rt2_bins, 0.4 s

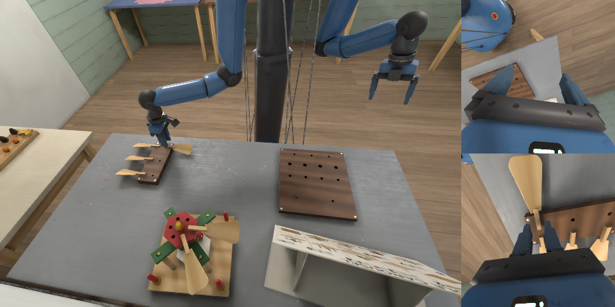R 119 -562 50, -1 -3 -100, 94 -34 0, 27. L 310 287 233, 19 6 -98, 73 66 18, 94. Base. Camera 845 -347 721, -65 6 -76, 19 98 -8

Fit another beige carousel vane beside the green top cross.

0 128 128 108 126 127 128 182 128 128 128 128 128 128 0 128 128 128
